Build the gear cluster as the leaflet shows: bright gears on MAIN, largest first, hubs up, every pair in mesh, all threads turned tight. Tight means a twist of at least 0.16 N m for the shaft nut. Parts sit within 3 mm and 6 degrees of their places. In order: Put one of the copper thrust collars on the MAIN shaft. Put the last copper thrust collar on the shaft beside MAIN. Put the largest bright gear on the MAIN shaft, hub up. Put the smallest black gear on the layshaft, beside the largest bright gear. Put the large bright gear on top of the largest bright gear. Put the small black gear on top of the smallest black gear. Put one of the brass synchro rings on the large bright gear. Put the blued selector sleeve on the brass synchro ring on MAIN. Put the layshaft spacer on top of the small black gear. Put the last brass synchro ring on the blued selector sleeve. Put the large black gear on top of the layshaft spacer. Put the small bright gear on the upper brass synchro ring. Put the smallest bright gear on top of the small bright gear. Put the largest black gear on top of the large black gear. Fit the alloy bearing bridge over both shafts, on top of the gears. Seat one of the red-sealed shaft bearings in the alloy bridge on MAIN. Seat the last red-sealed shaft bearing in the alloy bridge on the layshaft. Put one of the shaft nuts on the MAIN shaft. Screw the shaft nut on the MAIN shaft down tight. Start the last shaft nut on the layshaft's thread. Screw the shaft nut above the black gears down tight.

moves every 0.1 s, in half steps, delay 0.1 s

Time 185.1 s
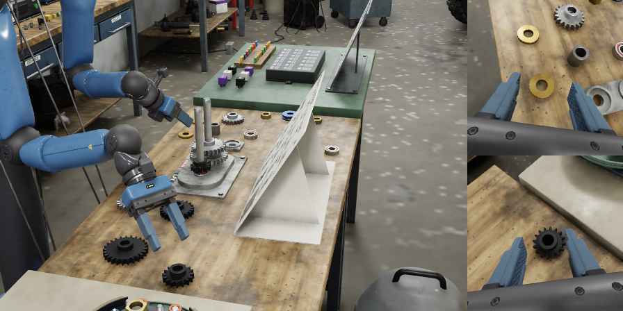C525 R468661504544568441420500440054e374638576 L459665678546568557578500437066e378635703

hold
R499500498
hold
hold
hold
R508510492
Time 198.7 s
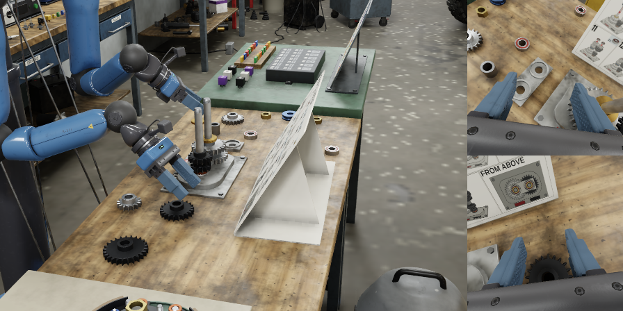C525 R474661559568568471461500408054e357638580 L480646656572566521528499404074e384637695

L577548599503472495500
L584550593503470495500
L590550587503466495500
L597548581503462495500
L603546573503458495500
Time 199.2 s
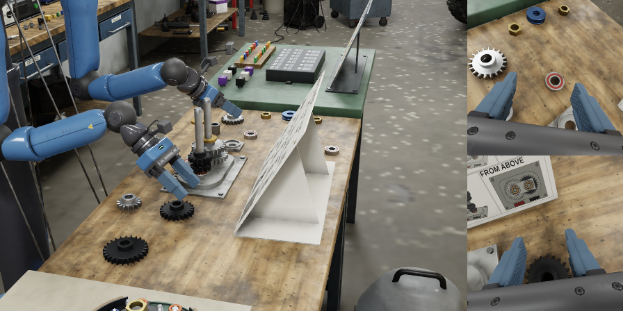C525 R474661558568568471461500408054e357638580 L503660681565563543555500417074e393639685

L605540567505454495500
L604530561505452496500
L602520553503452497500
L595510551503454497500
L586500549505458496500
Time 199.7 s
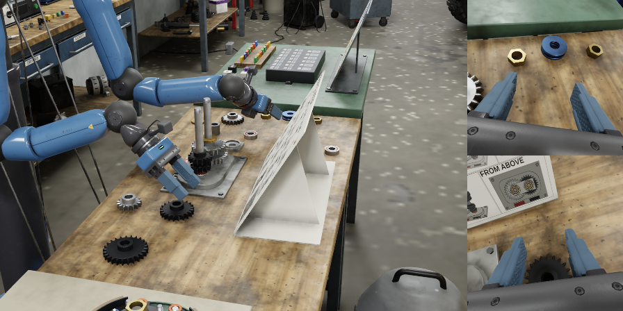C525 R474661558568568471461500408054e357638580 L528667696545559567583500444074e421635677

L575490546505462496500
L561486539503468497500
L542486532501478498500
L527488522500488500500
L511494511500494500500
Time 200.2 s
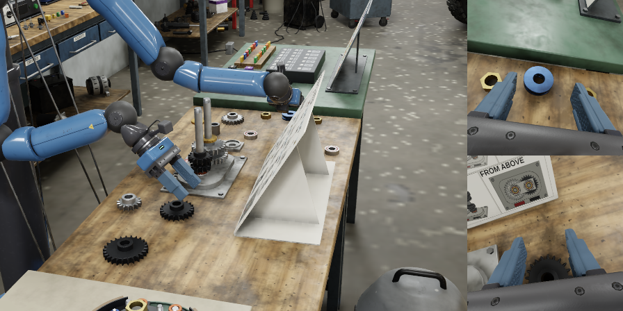C525 R474661558568568471461500408054e357638580 L545665707525556579596499471074e451619674

hold
hold
hold
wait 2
L501500498
hold
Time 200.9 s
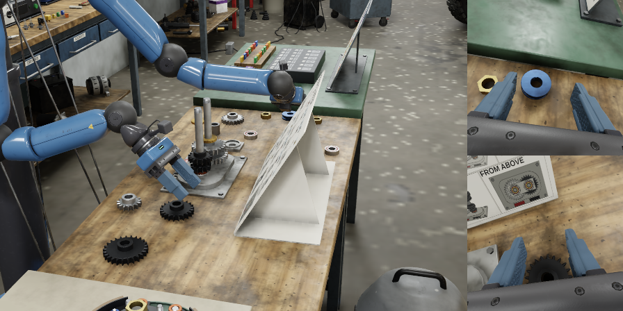C525 R474661558568568471461500408054e357638580 L545665708523556579596500472074e454617674

hold
L500498500
hold
L499500502
L498510515
L497520528
L497528536
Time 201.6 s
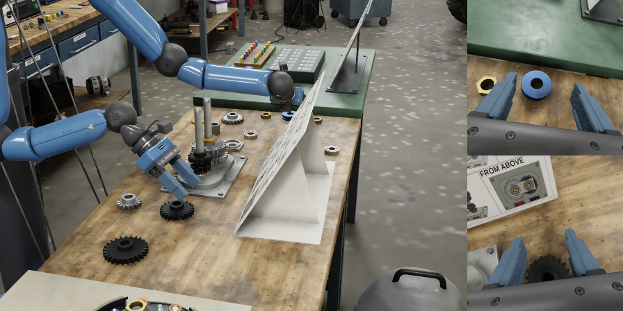C525 R474661558568568471461500408054e357638580 L545666709523556580596499472074e454617674

L497532536
L499530525
L502526514
L502520506
L501514502500500500460
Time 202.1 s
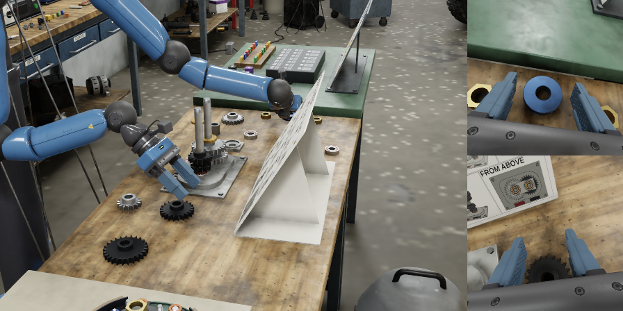C525 R474661558568568471461500408054e357638580 L545674716523556580596500472074e456616677

L498508501500500500460
L500502500500500500460
hold
hold
L499500498500500500460
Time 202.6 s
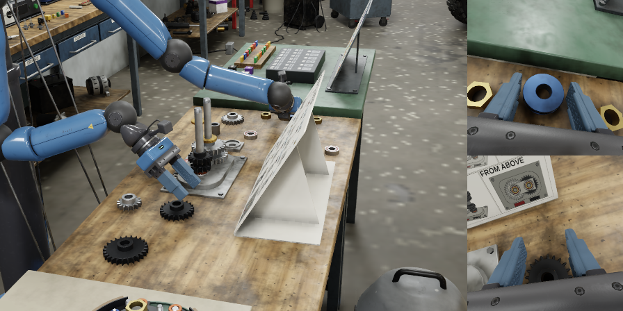C525 R474661558568568471461500408054e357638580 L545676716523556580596500472054e457615677

L499500498500500500490
L500500500500500500490
L500496500500500500490
L499484498
L496468493
L483456469500504500500
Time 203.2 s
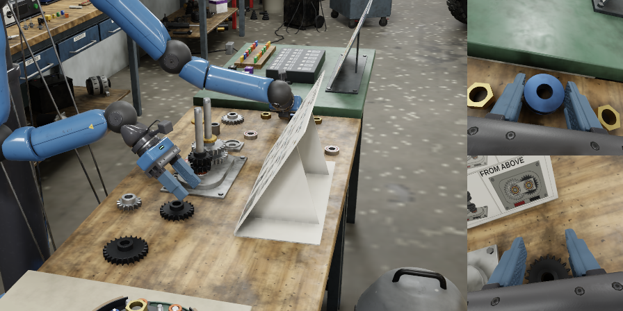C525 R474661558567568471461500408054e357638580 L545674716523556579596500472053e457615677

L472446441500508500500
L460438422502512499500
L454434409502516499500
L449434404500522500500
L447434405500524500500
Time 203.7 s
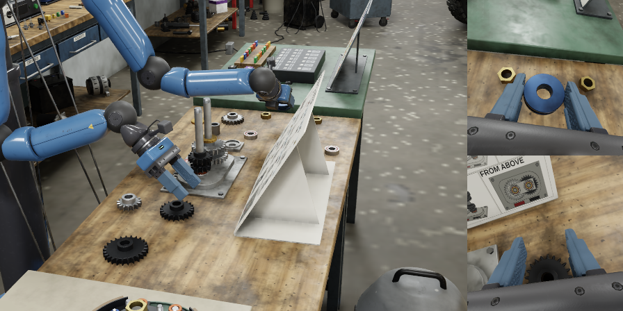C525 R474661558568568471461500408054e357638580 L536658697532556576592499461053e441626673

L447434405502526499500
L447432405502528499500
L444432408502532499500
L442432408500536500500
L439432407500540500500
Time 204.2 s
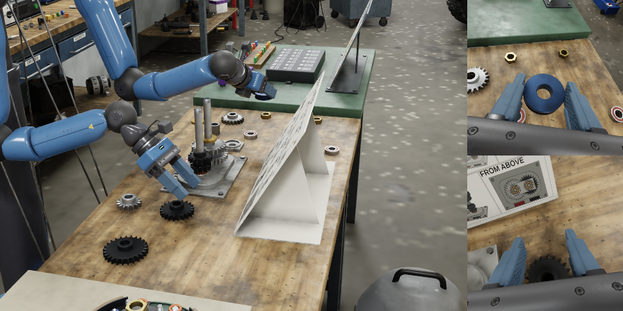C525 R474661558567568471461500408054e357638580 L521640671552556564578499437053e425633669

L437434407502544499500
L433438408502550499500
L428442410500556500500
L423448407500562500500
L418460404500566500500
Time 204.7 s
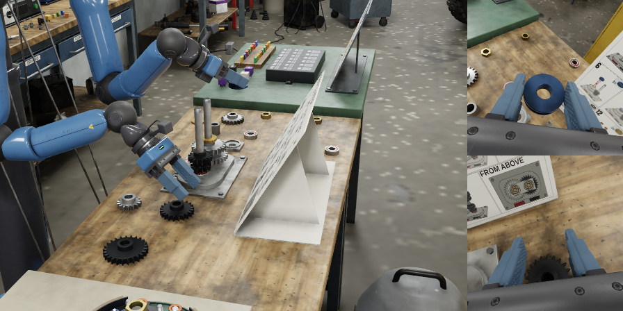C525 R474661558568568471461500408054e357638580 L502624646576556533541500409053e411636670

L418478406500566500500
L426494412500560500500
L446504430500546500500
L464508452500530500500
L482506474500514500500
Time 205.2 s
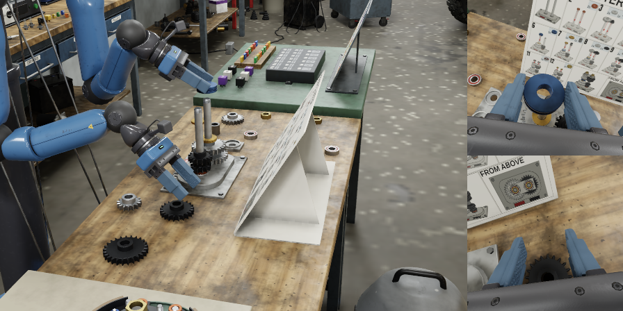C525 R474661558568568471461500408054e357638580 L483620624582556492490500400053e400639678

hold
hold
hold
L508504498
L513510494
L509514495
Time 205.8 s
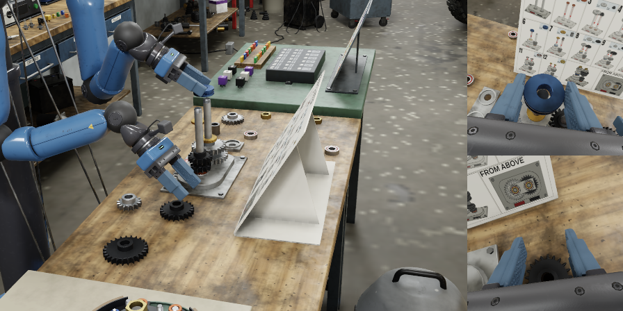C525 R474661558568568471461500408054e357638580 L482621622582556489486500401053e399639679

L502514499
L498514501
L498514501
L498518501
L498524501
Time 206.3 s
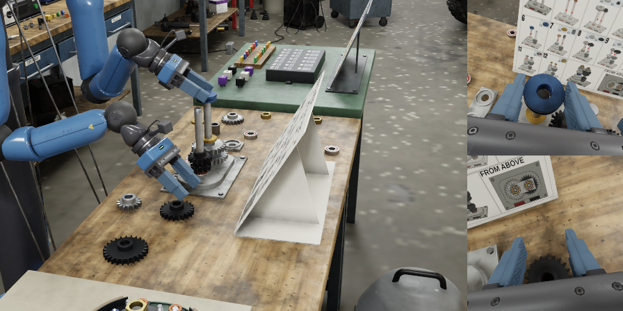C525 R474661558568568471461500408054e357638580 L484625621582556489487500401053e398639681

L498528501
L498532499
L498540501
L498548501
L498556501
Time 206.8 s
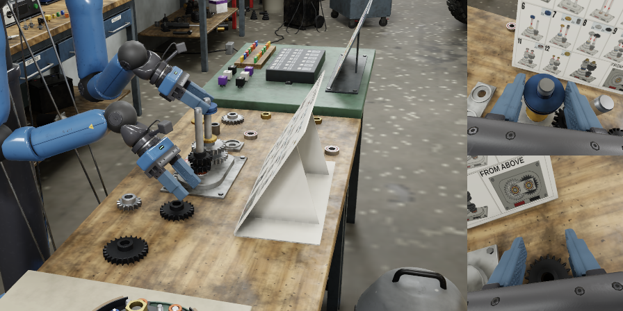C525 R474661558568568471461500408054e357638580 L484634621582556489487500401053e395639685

L499560498
L498552501
L498538501
L498528501
L499520498500500500513
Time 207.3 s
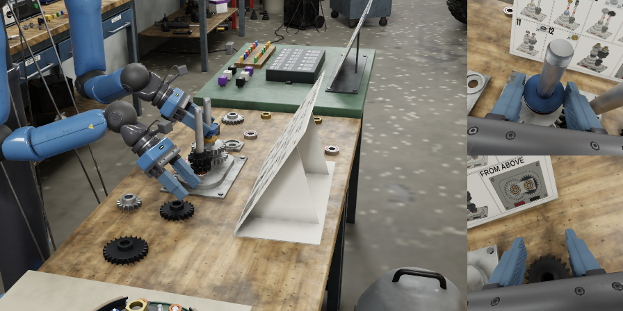C525 R474661558568568471461500408054e357638580 L484649621582556489487500401053e391638690

hold
L498500501
hold
hold
hold
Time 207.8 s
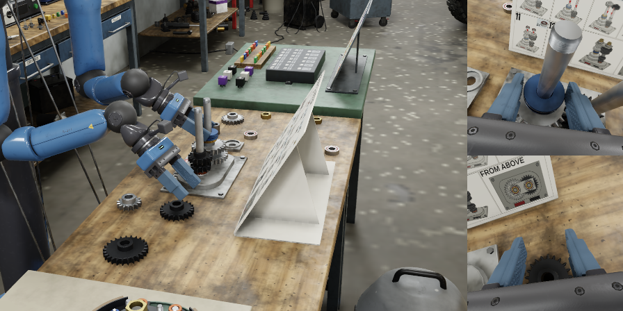C525 R474661558568568471461500408054e357638580 L483652621582556489486500401064e391638691

L498498501
L482488503
L466476511500502500486
L457470541500506508500
L460476575502508514500
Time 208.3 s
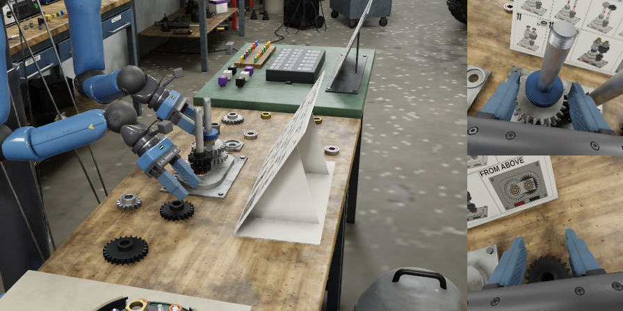C525 R474661558567568471461500408054e357638580 L480649622582556488486500401066e390638693

L487494605502500514500
L516512620501488512500
L539526620503478510500
L550534615502472506500
L554540614501468504500
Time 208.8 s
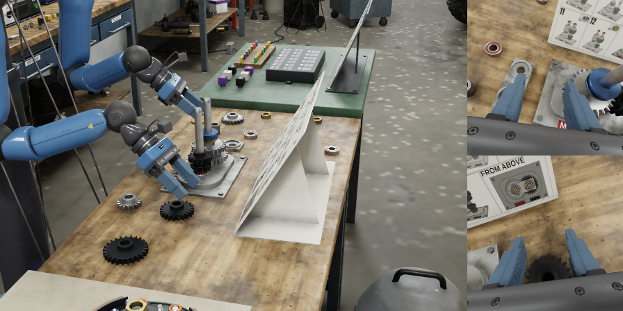C525 R474661559568568471461500408054e357638580 L479649650575566493491499400052e375635700

L554542614501466502500
L549540611501468502500
L539534603501472502500
L526526580502478499500
L517516553502486499500
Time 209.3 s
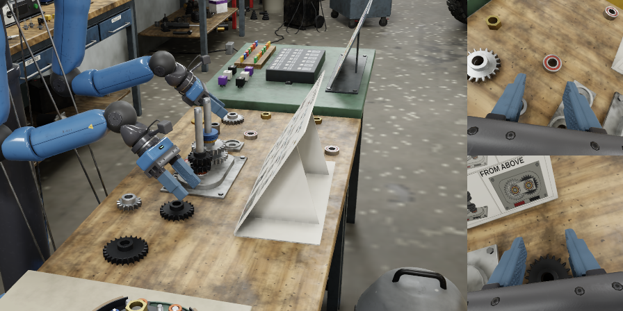C525 R474661558568568471461500408054e357638580 L492659680572568513519499402052e373636689

L507508527
hold
L500500500
hold
B499500500
B491497499
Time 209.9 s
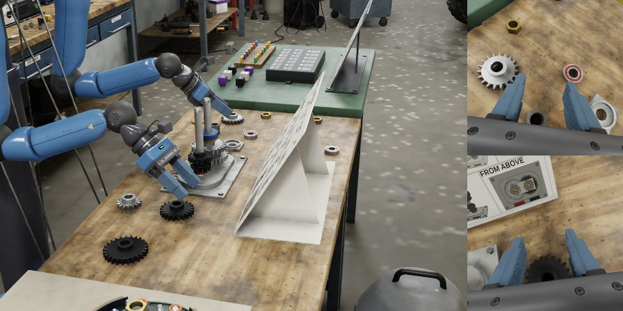C525 R474661558568568471461500408054e357638580 L494661687571568518525500403052e374636686

B479492497
R494496500500500500500 B468488496
B467488496
B476491497
hold
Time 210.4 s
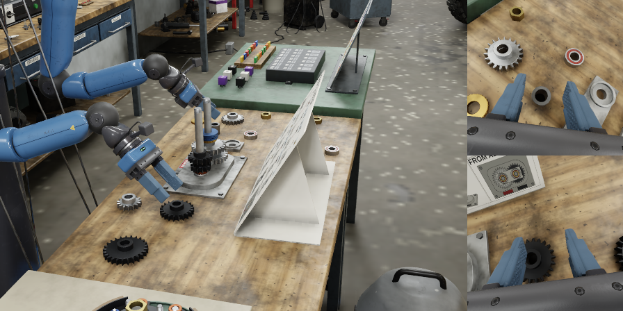C525 R461661556567568471460500408054e344638579 L482661685571568517524500403052e362636685

hold
hold
hold
hold
hold
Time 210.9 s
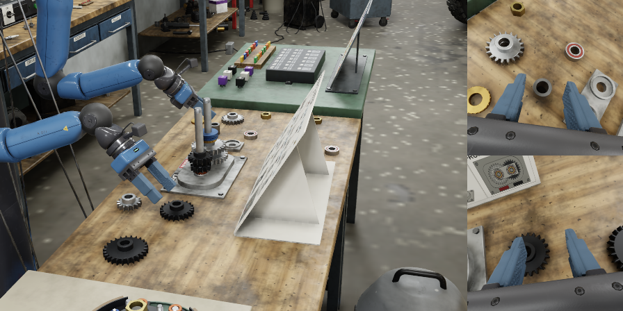C525 R460662556567569470460499408054e342638579 L482662684571568517524500403052e361636685

hold
hold
hold
hold
hold
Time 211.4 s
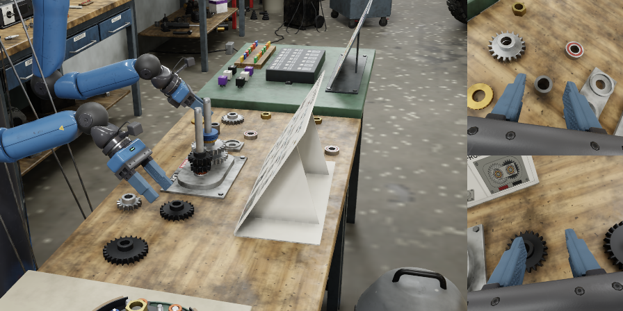C525 R458661556567568470460500408054e341638579 L480662684571568517524500403052e360636685

hold
hold
hold
hold
L513512502
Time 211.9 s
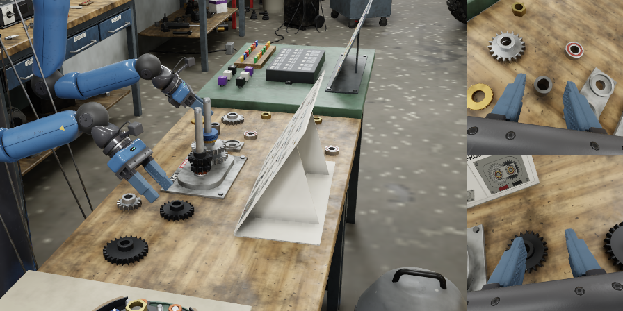C525 R458661556567568470460500408054e341638579 L480661684571568517524500403052e360636685

L522522504
L524530505
L523534506
L516532504
L509524502
